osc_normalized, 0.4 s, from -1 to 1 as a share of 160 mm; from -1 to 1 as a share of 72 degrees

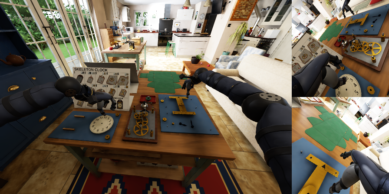R 788 -263 87, 0 0 -100, 100 1 0, 96, tips 16 -12 123, 23 106 124, 6 106 125, -10 40 66, -21 39 60. L 497 229 137, 0 0 -100, -86 52 0, 33, tips 15 -23 124, 24 -71 125, 6 -71 125, -10 -41 66, -21 -39 60. Base. Camera 137 6 509, 80 5 -60, 6 -100 0

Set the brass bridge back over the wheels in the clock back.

[0.001, 0.000, -0.012, 0.000, 0.000, 0.000, -0.54, -0.003, 0.114, 0.011, -0.001, -0.082, 0.007, -0.001, -0.075, 0.000, 0.000, 0.000, 0.000, 0.000, 0.000, 0.000, 0.074, -0.266, 0.003, -0.001, 0.000, 0.039, 0.30, 0.000, 0.000, 0.000, 0.000, 0.000, 0.000, 0.000, 0.000, 0.000, 0.000, 0.000, 0.000, 0.000, 0.000, 0.000, 0.000, 0.000, 0.000]
